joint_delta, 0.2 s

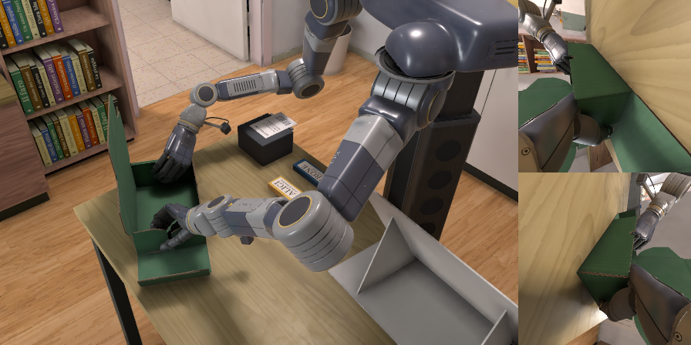R joints 66 25 -79 85 61 -51 -106, 528 -151 26, 66 -2 -75, 1 100 -2, 4, tips 13 38 122, 20 57 124, 4 58 124, -12 61 121, -28 62 109. L joints 40 71 -127 86 -12 -12 29, 536 84 24, 70 6 -71, -3 100 5, 2, tips 15 -38 124, 20 -55 125, 4 -54 124, -12 -53 121, -27 -52 109. Torso joints 586. Base. Camera 446 888 903, -12 -75 -65, -98 17 -1

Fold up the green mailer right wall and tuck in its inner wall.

R481499493487472521489496t505521491i500490496m500496499r500499499l500499500 L475502506509513471502505t500502500i500499500m500497500r500497500l500497500 B500500500
